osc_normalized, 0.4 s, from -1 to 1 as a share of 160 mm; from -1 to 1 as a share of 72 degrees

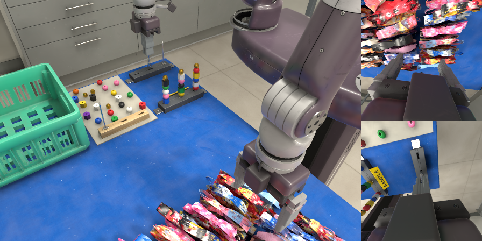R 264 -440 91, 0 0 -100, 1 -100 0, 3. L 373 178 107, 0 0 -100, 0 -100 0, 94. Base. Camera 650 329 566, -41 -61 -68, -83 56 0

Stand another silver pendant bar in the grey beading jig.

[-0.004, 0.003, -0.025, 0.000, 0.000, 0.000, 1.00, 0.000, 0.000, 0.000, 0.000, 0.000, 0.000, -1.00, 0.000, 0.000, 0.000]
